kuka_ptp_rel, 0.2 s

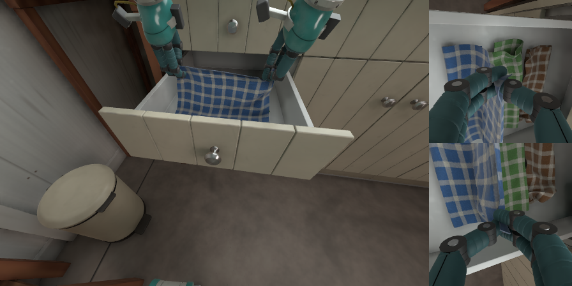R joints 118 55 -108 113 59 -50 102, 533 -83 742, 38 15 -91, 92 -8 37, 0, tips 0 -2 144, 12 0 145, -12 5 148. L joints 122 59 -114 114 -120 53 93, 538 146 742, 38 -1 -92, 92 -4 39, 0, tips 0 0 143, 12 -1 147, -12 -6 147. Torso joints 373. Base. Head 7 49. Camera 171 9 892, 66 8 -75, 12 -99 0

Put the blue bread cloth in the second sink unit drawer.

R: PTP_REL {A1 -1.38, A2 -0.86, A3 0.00, A4 -1.83, A5 -2.34, A6 0.51, A7 0.50}
R: GRIP(0.3)
L: PTP_REL {A1 -1.46, A2 -0.98, A3 0.17, A4 -2.02, A5 -1.56, A6 -0.82, A7 0.25}
